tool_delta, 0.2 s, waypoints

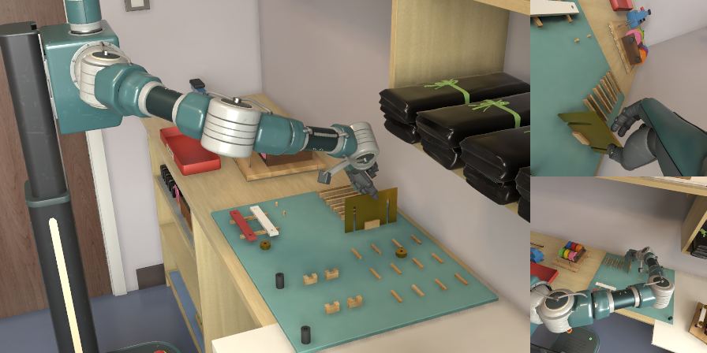R 219 728 1437, 47 87 16, -34 2 94, 18, tips 15 30 124, 24 63 125, 6 63 125, -10 41 66, -21 39 60. Base. Camera 833, -2 43 90, 100 4 0

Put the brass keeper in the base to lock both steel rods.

R504501506500500500500t500500500i500500500m500500500r500500500l500500500 B500500500
